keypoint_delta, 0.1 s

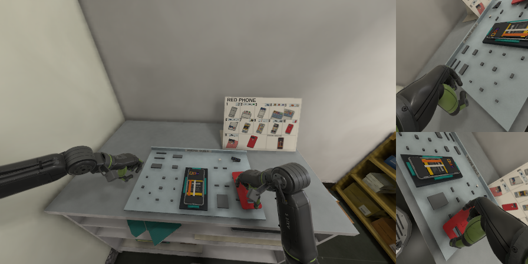R 188 505 259, 7 99 -12, -44 14 89, 57, tips 15 -3 124, 15 96 125, 6 43 75, -10 40 66, -21 39 60. L -269 488 333, 0 100 0, -49 1 -87, 5, tips 17 -32 107, 18 -61 108, 6 -43 75, -10 -40 67, -21 -39 60. Base. Camera 559, 0 61 79, 100 0 0

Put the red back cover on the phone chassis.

R500499499507500501494501504t500500500i500501500m500500500r500500500l500500499 L500500500498500496502500504t500500500i500500500m500500500r500500500l500500500 B500500500
